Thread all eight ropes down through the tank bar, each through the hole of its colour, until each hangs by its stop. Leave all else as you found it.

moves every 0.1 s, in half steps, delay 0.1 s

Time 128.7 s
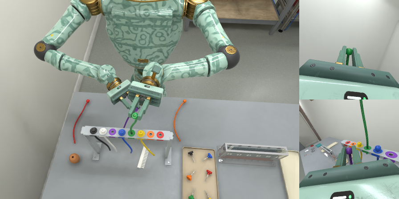C559 R487681348564514424423500436018e385660414 L491630316470474408405500531018e577642385

L492520503e493510499
L494514503
L499508501
hold
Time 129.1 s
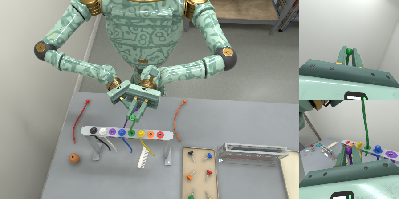C559 R487681348564514424423500436018e385660414 L489634316470474408405500531018e575643385

hold
hold
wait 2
L499496501
hold
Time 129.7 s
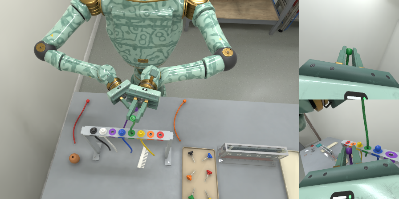C559 R487680348564514424423500436018e385660414 L489635316470474408405500531018e575644385

hold
hold
hold
hold
